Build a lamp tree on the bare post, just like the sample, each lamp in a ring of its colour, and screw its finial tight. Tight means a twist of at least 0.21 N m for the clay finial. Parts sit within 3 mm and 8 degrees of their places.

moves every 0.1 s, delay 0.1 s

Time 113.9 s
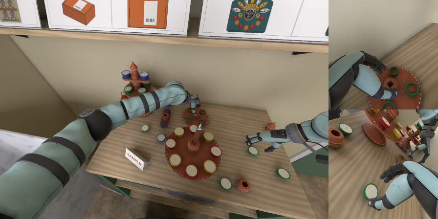C548 R590619306500600500408500539049t513509604i518570605m503571605e629535241 L538618355541589481460499408047t513490604i517431605m503431605e449573300

hold
L500498498
hold
hold
L499508498t500498500i500501500
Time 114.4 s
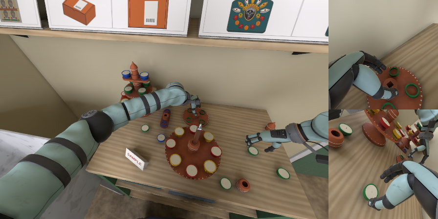C548 R590619306500600500408500539049t513509604i518570605m503571605e629535241 L539619356542589482461500408047t513490604i517431605m503431605e450574300

L499518498t500493500i500504500m500502500
L500517498t500498500i500501500m500501500
L499513498t500494500i500504500m500503500
L499506499t499502500i501500500m500502500
Lm500501500
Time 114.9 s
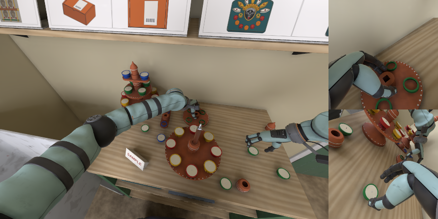C548 R590619306500600500408500539049t513509604i518570605m503571605e629535241 L539626355542589482460500408041t513486604i517433605m503432605e452578298

Li500499500
Lt500501500
Lt500497500i500503500m500503500
Lt500491500i500509500m500508500
Lt500498500i500502500m500501500
Lt501492499i500505499m500502500
